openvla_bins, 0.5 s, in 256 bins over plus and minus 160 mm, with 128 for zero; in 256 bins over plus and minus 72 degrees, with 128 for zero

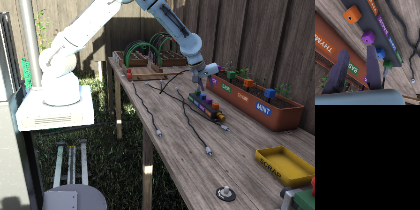R 200 -76 1072, 35 83 42, -94 29 20, 29. Base. Camera 448, 3 -93 -37

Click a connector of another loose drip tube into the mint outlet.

142 155 77 71 106 126 104 128 128 128
